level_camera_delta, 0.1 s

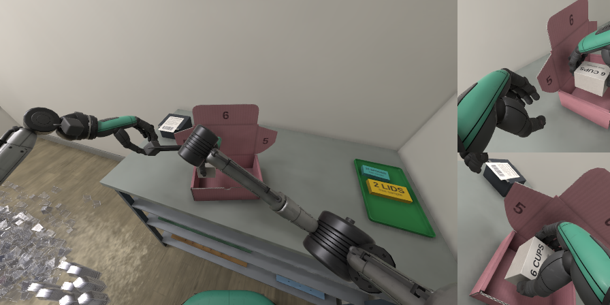R -78 395 361, 0 99 11, -4 -11 99, 67, tips 15 3 124, 21 86 125, 4 86 125, -13 86 122, -28 90 109. L -244 342 378, 42 91 4, -48 26 -84, 28, tips 15 -25 125, 21 -68 125, 4 -69 126, -12 -69 122, -27 -71 109. Base. Head 0 40. Camera 533, 0 70 71, 100 0 0

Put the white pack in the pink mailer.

R500518504500500500485t500512500i500493500m500496500r500499500l500500500 L500500500500500500501i500500500m500500500r500500500l500501500 B500500500 E501500
